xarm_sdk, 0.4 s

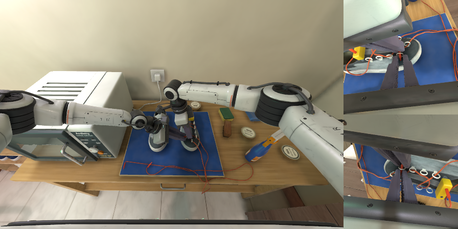R 465 -87 93, -16 -31 -94, 99 -8 -15, 4. L 464 -54 78, 13 -71 -70, -99 -2 -16, 13. Base. Head 0 49. Camera 148 0 608, 66 0 -75, 0 -100 0
right.set_servo_cartesian([465.0, -87.4, 93.3, -171.1, 18.6, 88.4])
right.set_gripper_position(29)
left.set_servo_cartesian([463.6, -54.2, 78.1, -167.1, -44.4, -97.8])
left.set_gripper_position(83)
base.move(0.0, 0.0, 0.0)
head.move(0.1, 48.7)

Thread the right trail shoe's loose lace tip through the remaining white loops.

right.set_servo_cartesian([464.9, -87.5, 93.3, -171.0, 18.6, 88.4])
right.set_gripper_position(0)
left.set_servo_cartesian([464.6, -54.2, 78.1, -167.1, -44.4, -97.8])
left.set_gripper_position(0)
base.move(-0.2, 0.1, 0.0)
head.move(0.0, 48.6)
